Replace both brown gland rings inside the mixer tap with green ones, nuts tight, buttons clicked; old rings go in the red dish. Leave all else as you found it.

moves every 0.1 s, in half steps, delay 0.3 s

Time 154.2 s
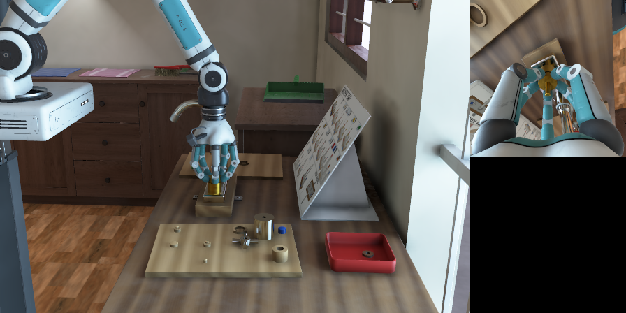C517 R487614577500600500499500600027t500479646i520494646m513517646r488517646l479493646e428468575

R496498499500606500500
R498498499500608500500
R498498499500608500500
R496498499501590498500
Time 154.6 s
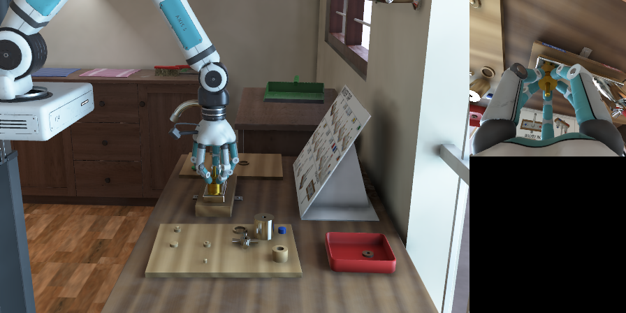C517 R487614577500600500570500571027t500479646i520494646m513518646r488517646l479493646e428468575

R498498499501550498500
hold
hold
Rt500510495i487503493m490490493r508488492l515505492
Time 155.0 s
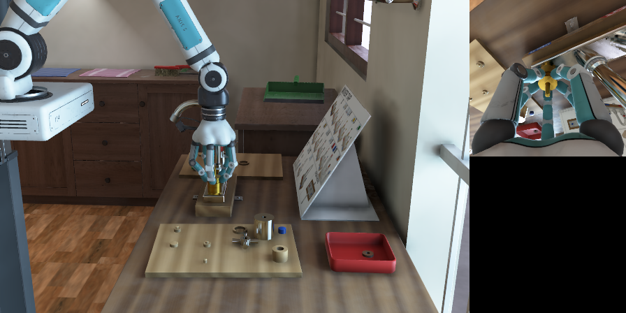C517 R487614577500600500599500510027t500479646i520494645m513518645r488517646l479493646e428468575

Rt500504498i494501497m496496497r504495497l506502497
Rt500499500i501500500m501500500r500501500l499500500
hold
R498498499500498500500t500499500m501500500r500501500
R498498499500492500500i501500500m500501500r499500500l500500499
R498498499500456500500t500498500i502499500m501502500r499501500l499499500
R497498497500416500500l498499500
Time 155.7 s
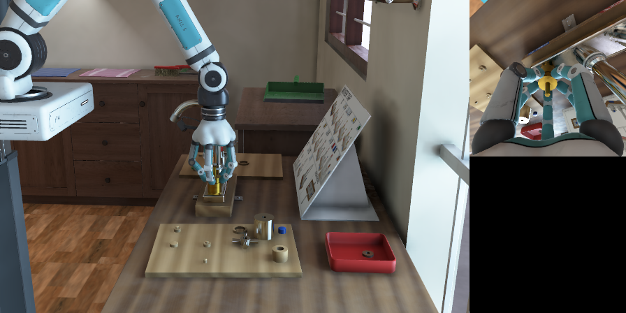C517 R487614577500600500600500508030t500477646i522493646m515519646r487518646l477493646e428468575

R499498497500398500500m500501500r500502500
R498498499500394500500r500501499l499500500
R498498499500394500500
R497498497500394500500r499501500
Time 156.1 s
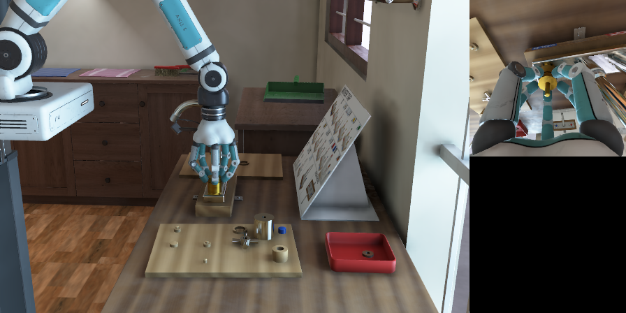C517 R487614577500600500588500548034t500475646i524493646m515520646r485520647l476492646e428468575

R497498497500394500500t500499500i501500500m501501500
R498498499500394500500i501499500l499500500
R498498499500394500500
R499498497500394500500t500499500r499501500
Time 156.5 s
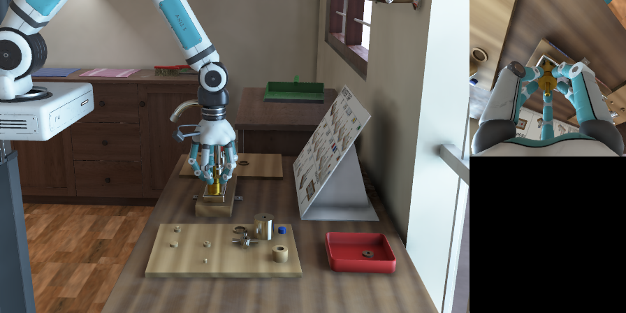C517 R487614577500600500529500596034t500475646i524493646m515520646r485520646l475492646e428468575

R499498497500394500500
R498498499500394500500
R496500499500394500500
R497500497500394500500i501500500
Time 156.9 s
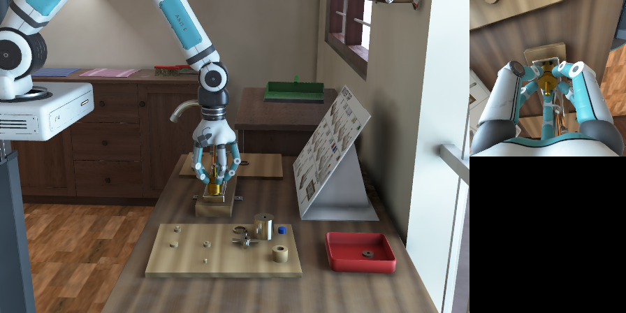C517 R487614577500600500452500588037t500474646i525492646m516521646r485521646l475492646e428468575

R499498497500410500500
R498498499501450498500
R498498499501484498500
hold
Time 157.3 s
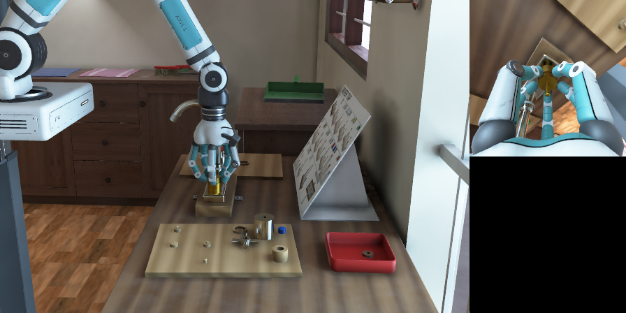C517 R487614577500600500405500530037t500473646i525492646m516521646r484522646l475492646e428468575

hold
Rt500502500i499501500m499499500r501499500l502501500
Rt500504500i497501500m498497500r502497500l504502500
hold
Rt500504500i496501500m498497500r502497500l505501500
R498498499500502500500t500499500i496501500m498497500r502497500l505501500
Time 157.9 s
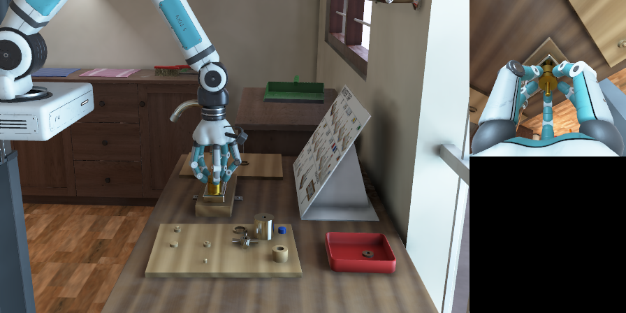C517 R487614577500600500401500516037t500474646i526492646m516521646r484522646l475492646e428468575

R496498499500508500500m500501500r502496500l505501500
R497498497500542500500t500501500i499500500m499500500r500499500l502501499
R499498497500580500500t500509497i490504495m493492495r506491495l511504494
R499500497500598500500t500515493i483507490m489485490r511485489l519506488
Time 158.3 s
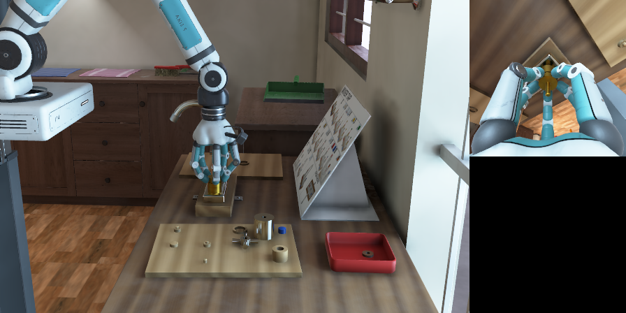C517 R487614577500600500401500517031t500476647i522493646m514519646r486519647l479493647e428468575

R499500497500600500500i482508489m489485490r511484489l520504488
R496498499500602500500i483508490r510485490l519503489
R496496499500602500500l519501490
R496496499500602500500t500512494i483511489m487486490r509484490l520501489
